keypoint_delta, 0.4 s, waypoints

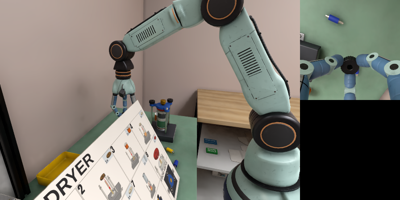R -99 303 659, 1 100 0, -91 1 42, 22, tips 0 -19 146, 17 9 146, -16 9 146. Base. Camera 448, 1 35 94, 100 -3 0

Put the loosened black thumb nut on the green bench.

R436580490471501493525500507t500509496i487494494m513493493 B500500500
